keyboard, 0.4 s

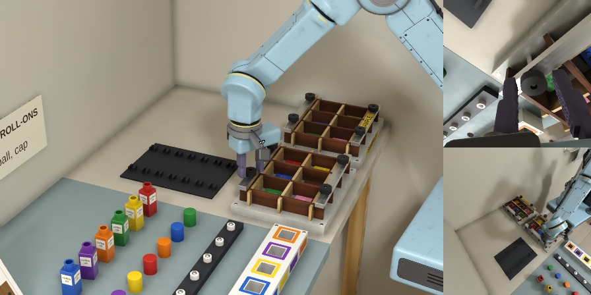R 52 776 1317, 0 100 0, 84 0 55, 35. Camera 855, 0 48 88, 100 -1 0

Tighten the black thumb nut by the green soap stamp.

> d12 r1 s6 q51
